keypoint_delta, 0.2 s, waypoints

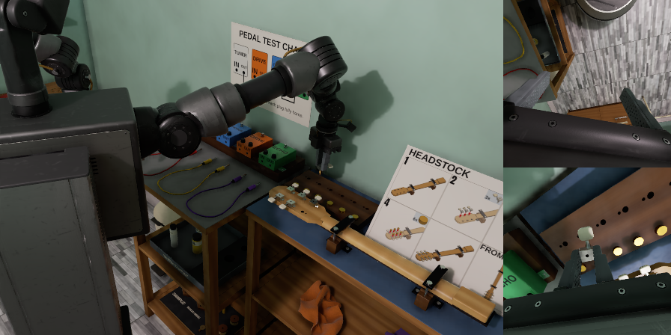R 255 714 1171, 0 100 1, 47 0 -88, 20. L -477 618 1103, 0 100 0, -94 0 -33, 110. Base. Camera 829, 2 53 85, 100 -3 0

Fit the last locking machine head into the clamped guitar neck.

R490478477518500482481500513 L500500500500500500500500500 B500500500
